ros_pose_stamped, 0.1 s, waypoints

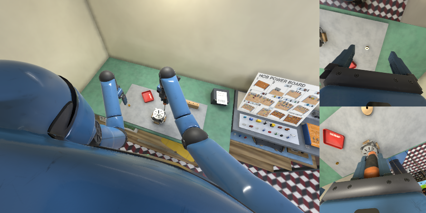R 500 183 224, 0 -1 -100, -20 -98 1, 30. L 400 480 165, 0 0 -100, -10 99 0, 94. Base. Head 25 60. Camera 89 28 912, 45 21 -87, 43 -90 0
right_pose: {position: {x: 0.5004, y: 0.1827, z: 0.2238}, orientation: {x: 0.995, y: -0.099, z: 0.000, w: 0.003}}
right_gripper: {position: 0.0301}
left_pose: {position: {x: 0.3996, y: 0.4801, z: 0.1647}, orientation: {x: 0.051, y: -0.999, z: -0.001, w: 0.000}}
left_gripper: {position: 0.0940}
base: {forward: 0.0000, left: 0.0000, turn_left: 0.000}
head: {pan: 0.441, tilt: 1.053}

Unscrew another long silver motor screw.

right_pose: {position: {x: 0.5010, y: 0.1832, z: 0.2285}, orientation: {x: 0.999, y: 0.036, z: 0.000, w: 0.003}}
right_gripper: {position: 0.0253}
left_pose: {position: {x: 0.4011, y: 0.4800, z: 0.1646}, orientation: {x: 0.051, y: -0.999, z: 0.000, w: 0.001}}
base: {forward: 0.0002, left: -0.0004, turn_left: 0.000}
head: {pan: 0.438, tilt: 1.053}
